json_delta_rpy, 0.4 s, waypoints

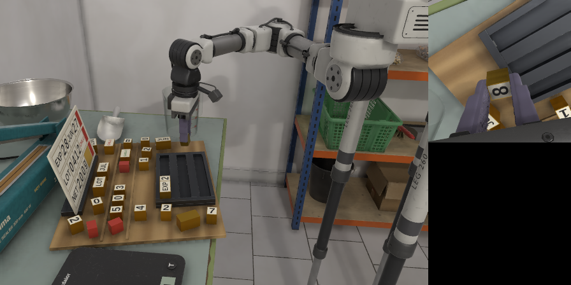R 611 -150 83, 1 -3 -100, 31 95 -3, 24. Base. Camera 669 707 521, -14 -87 -47, -99 14 3

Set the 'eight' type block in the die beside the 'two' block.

{"arm": {"position": {"x": 26.9, "y": 46.7, "z": 0.0}, "rotation": {"roll": 3.8, "pitch": -1.8, "yaw": 42.1}, "grip": 0.13}, "base": {"forward": -0.7, "left": 0.0, "turn_left": 0.0}}
